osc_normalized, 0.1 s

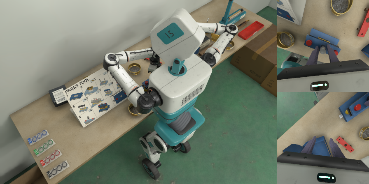R 321 -320 977, 0 0 -100, 69 72 0, 60. L 300 -51 923, 0 -1 -100, 53 -85 1, 37. Base. Camera -418 663 2172, 45 -36 -82, -62 -78 0

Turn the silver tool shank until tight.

[0.000, 0.000, 0.000, 0.000, 0.000, 0.000, 0.07, -0.001, 0.000, 0.003, -0.001, -0.003, 0.319, 0.43, 0.000, 0.000, 0.000]
